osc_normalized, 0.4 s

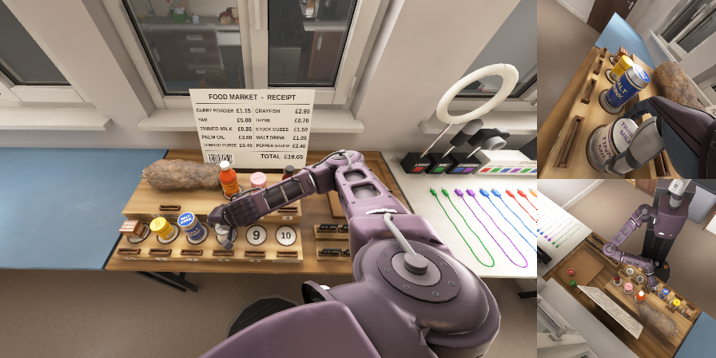R 404 -21 89, 1 0 -100, 81 59 0, 66, tips 13 0 105, 20 79 106, 5 79 106, -8 34 55, -18 33 49. Base. Head -28 51. Camera 119 -38 639, 56 -30 -77, -47 -88 0

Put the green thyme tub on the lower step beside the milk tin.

[0.001, -0.002, 0.519, 0.000, 0.000, 0.000, -0.65, 0.000, 0.000, 0.000, 0.000, 0.000, 0.000, 0.000, 0.000, 0.000, 0.000, 0.000, 0.000, -0.001, -0.001, 0.007, 0.000, 0.000, 0.000, 0.000, 0.000]
